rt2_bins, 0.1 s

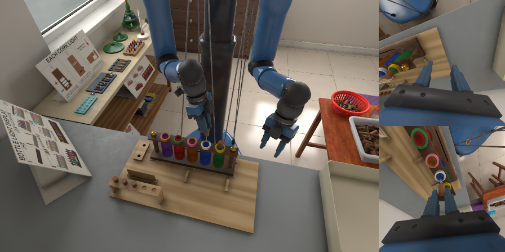R 393 54 244, 6 25 -97, -97 26 0, 18. L 397 289 198, 18 -9 -98, 48 88 0, 46. Base. Camera 936 157 855, -65 -20 -74, -26 96 -3

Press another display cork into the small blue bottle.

0 129 128 126 128 128 128 255 128 128 128 128 128 128 131 128 128 128
